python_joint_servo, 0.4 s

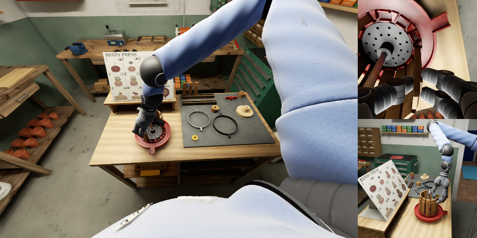R joints 110 19 -109 135 -54 -12 56, 526 104 1017, 18 33 -93, -83 55 4, 7, tips 0 -15 176, 15 15 178, -15 14 178. Torso joints 728. Base. Head -10 50. Camera 132 -18 1539, 63 -11 -77, -18 -98 0
arm.servo_j([1.926, 0.339, -1.908, 2.353, -0.947, -0.214, 0.983])
arm.gripper.move(0.007)
arm.move_thumb(0.000, -0.015, 0.176)
arm.move_index(0.015, 0.015, 0.178)
arm.move_middle(-0.015, 0.014, 0.178)
torso.move(0.728)
base.move(0.000, 0.000, 0.000)
head.move(-0.182, 0.870)

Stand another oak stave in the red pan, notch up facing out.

arm.gripper.move(0.014)
arm.move_thumb(0.000, -0.019, 0.177)
arm.move_index(0.015, 0.018, 0.178)
arm.move_middle(-0.015, 0.018, 0.178)
